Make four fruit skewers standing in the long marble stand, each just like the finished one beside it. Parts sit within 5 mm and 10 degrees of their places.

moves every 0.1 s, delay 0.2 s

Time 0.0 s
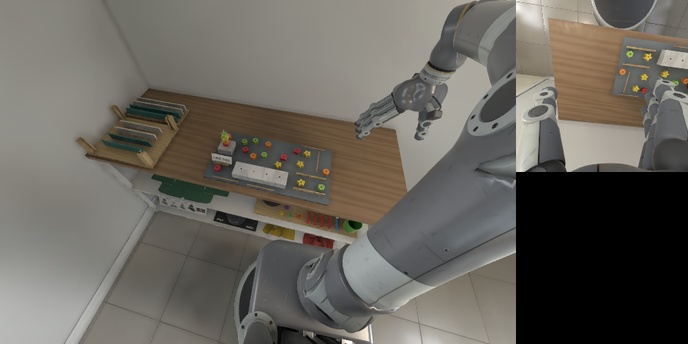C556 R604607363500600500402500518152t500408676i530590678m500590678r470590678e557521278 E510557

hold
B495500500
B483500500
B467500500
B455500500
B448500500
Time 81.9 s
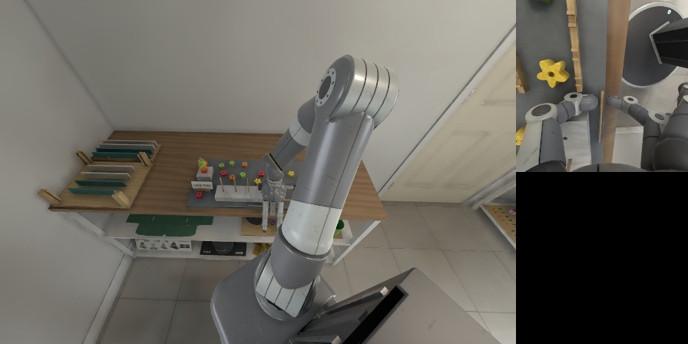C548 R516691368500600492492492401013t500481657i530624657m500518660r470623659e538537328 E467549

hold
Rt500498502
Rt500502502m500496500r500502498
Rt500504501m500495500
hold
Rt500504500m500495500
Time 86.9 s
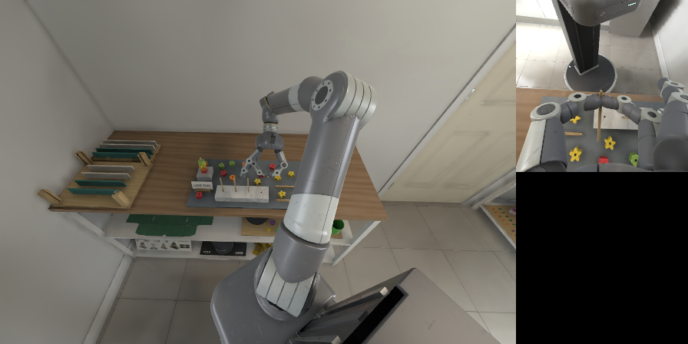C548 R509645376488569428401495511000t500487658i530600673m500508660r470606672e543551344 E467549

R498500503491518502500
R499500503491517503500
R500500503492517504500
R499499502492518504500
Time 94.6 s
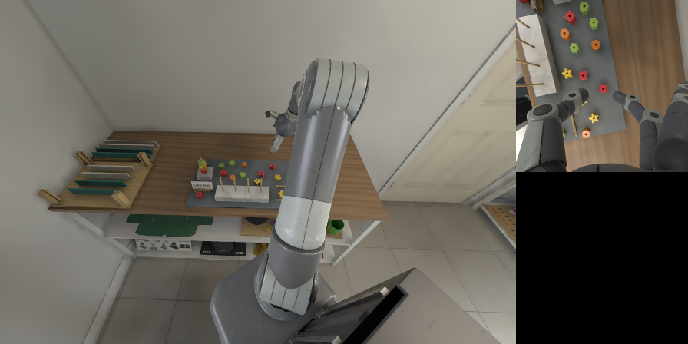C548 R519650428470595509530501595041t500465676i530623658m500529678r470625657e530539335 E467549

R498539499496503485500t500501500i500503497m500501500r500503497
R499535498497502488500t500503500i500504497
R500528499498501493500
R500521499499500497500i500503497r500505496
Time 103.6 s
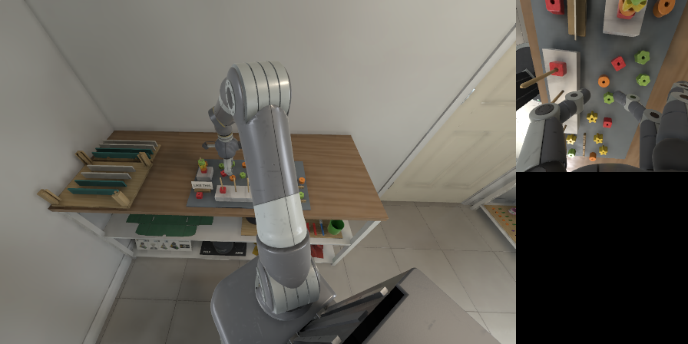C548 R467670409500600499498501600040t500467676i530619662m500530678r470623659e498541337 E467549

R500512500
Ri500506494
Ri500507494
hold
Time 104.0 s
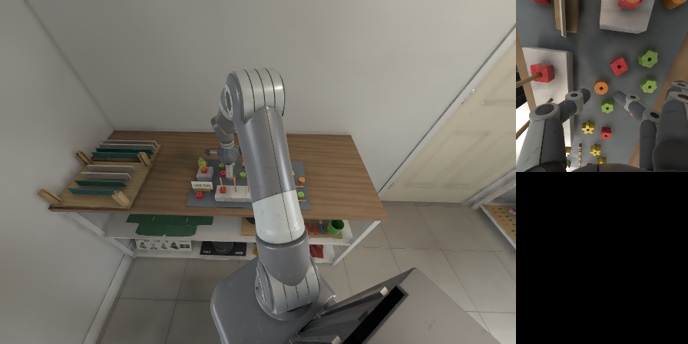C548 R467677410500600500498500600040t500467676i530618663m500530678r470623659e497544340 E467549

R500501500i500503497
R501509500i500503497
R501518500
R500521500i500505496
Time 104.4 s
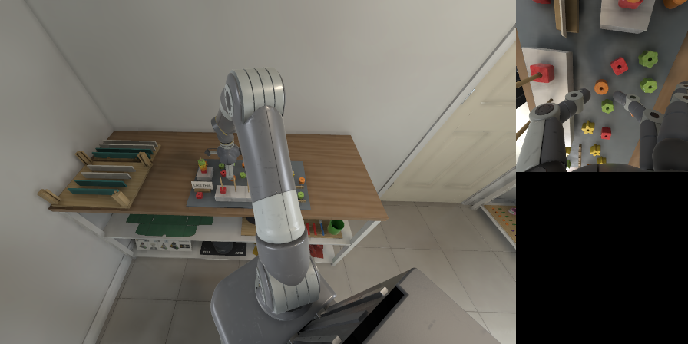C548 R467677410500600500498500600040t500467676i530622660m500530678r470623659e497544340 E467549

R500518500
R500510500
Ri500501499
R500500500
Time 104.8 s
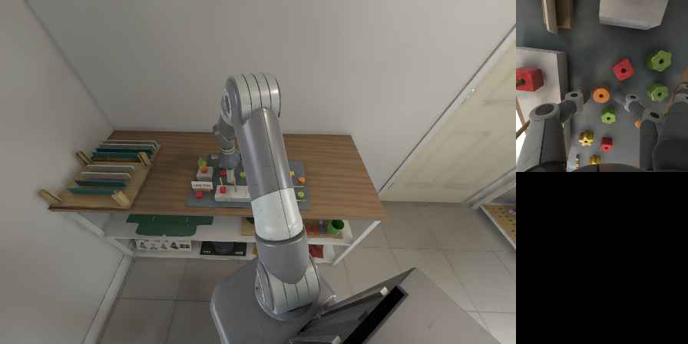C548 R467685410500600500498500600040t500467676i530624657m500530678r470623659e496547344 E467549

hold
Rt500504500m500495500r500502498
Rt500505500
Rm500495500
Rt500505500m500495500
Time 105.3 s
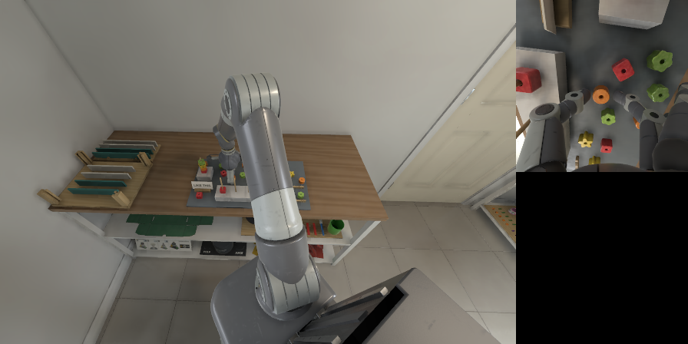C548 R467686410500600500498500600035t500470676i530625657m500527678r470622659e496548345 E467549

Rt500505500m500495500
Rt500505500m500495500
Rt500501500m500497499
Rt500503498i500497503m500493497r500501499
Rt500506497i500493506m500488495r500496503
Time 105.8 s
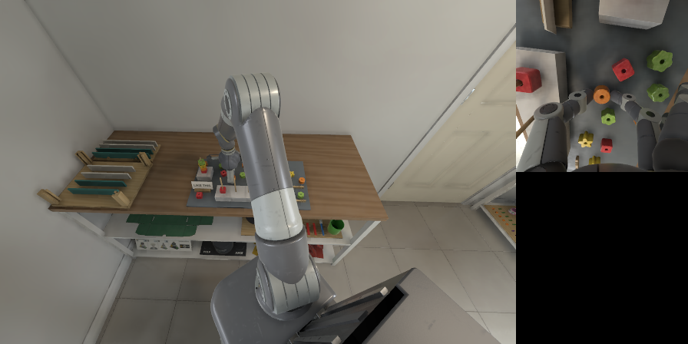C548 R467686410500600500498500600027t500474676i530625657m500524679r470622659e496548345 E467549

Rt500507497i500493506r500492506
R500498500t500508498i500492506r500492506
R500490500i500492506r500495504
R500480500i500492506r500498501
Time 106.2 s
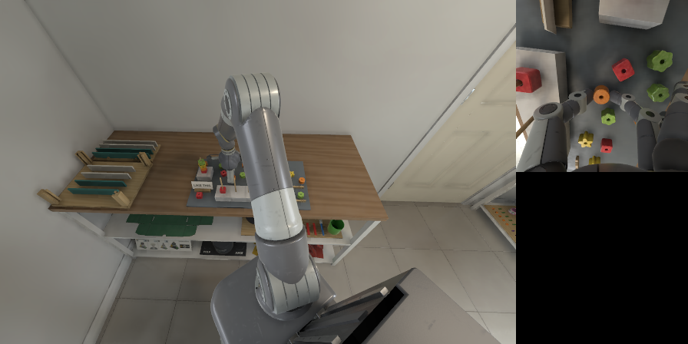C548 R467686410500600500498500600025t500474675i530620662m500522677r470615665e496548345 E467549

R500467500i500492505
R499456498500501500500i500492505
R498452491500502500500i500492505r500502498
R496454482499502500500i500492505
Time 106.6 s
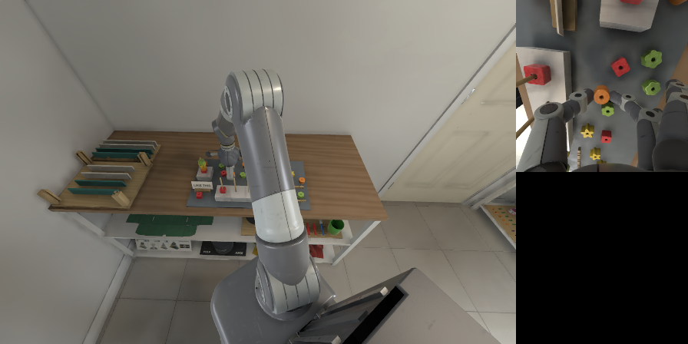C548 R467675410500600501498499600024t500475675i530609669m500522677r470605672e498541338 E467549

R493459472499502499500
R491464466499502499500
R491470463499502500500
R492475466499502500500
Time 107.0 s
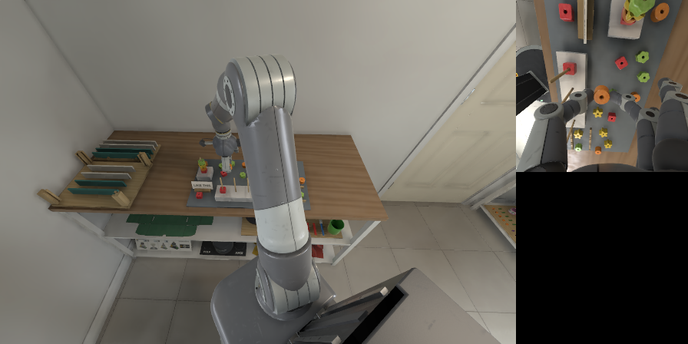C548 R465655400500600501501499600024t500475675i530601674m500522677r470602674e500531322 E467549

R493481472
R494487479500501500500
R497494488
hold
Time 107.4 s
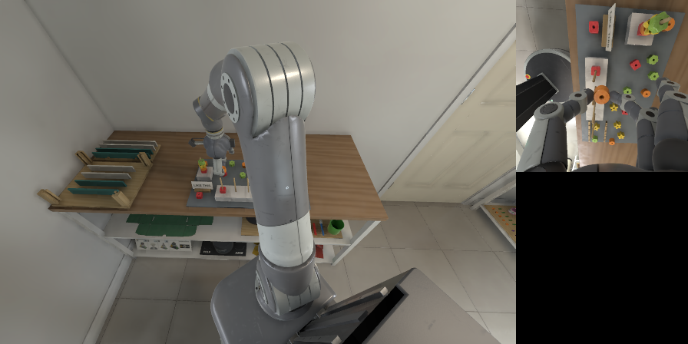C548 R461645387500600501503499600024t500475675i530600675m500522677r470602674e502526310 E467549

hold
hold
R496508500499500500500
R493515500
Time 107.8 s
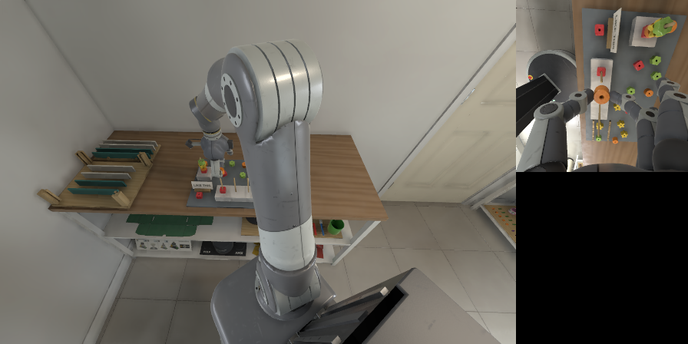C548 R461644385500600501504499600024t500475675i530600675m500522677r470602674e502526309 E467549

R494517500
R497515499
R500513499
R500515500
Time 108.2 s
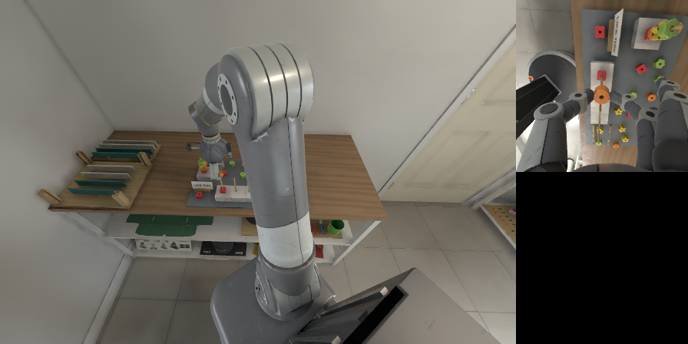C548 R459650385500600500504500600024t500475675i530600675m500522677r470602674e500527314 E467549

R500522500
R500529500
R500534500
R500533500e495510518
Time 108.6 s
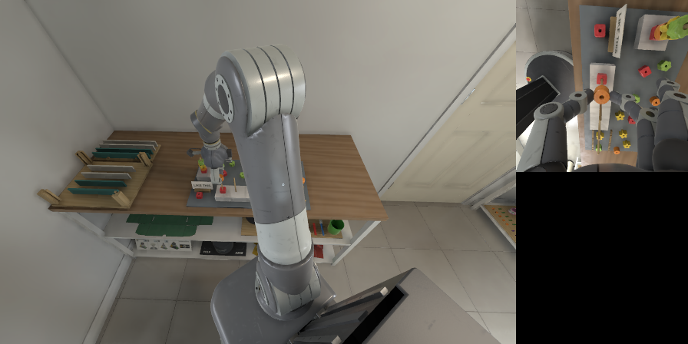C548 R458657385500600500504500600024t500475675i530600675m500522677r470602674e499529317 E467549

R500525500e497508514
R501516500e498505509
R501507500
hold
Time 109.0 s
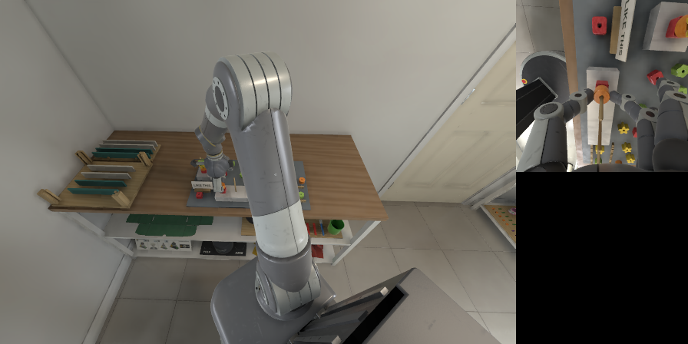C548 R458671385500600500504500600024t500475675i530600675m500522677r470602674e496534325 E467549

R500500500
hold
Rt500505498m500492498r500505497
R500500500500501500500t500502499m500497499r500502499
